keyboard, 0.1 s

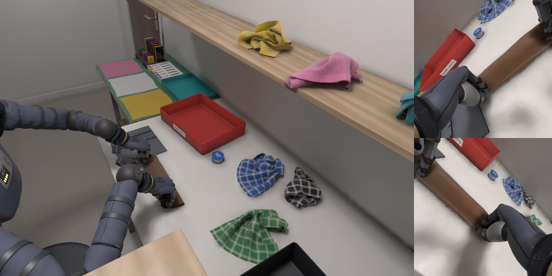R -147 767 615, -1 100 -1, 76 1 65, 0, tips 16 44 124, 22 54 127, 4 49 125, -13 47 122, -28 49 110. L -251 766 797, 0 100 0, -92 0 -39, 0, tips 15 -40 124, 24 -49 125, 7 -49 125, -10 -43 56, -22 -42 51. Base. Camera 1588, 1 62 78, 100 -1 0

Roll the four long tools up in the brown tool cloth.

R> k1 j1 L> s1 k1 j1
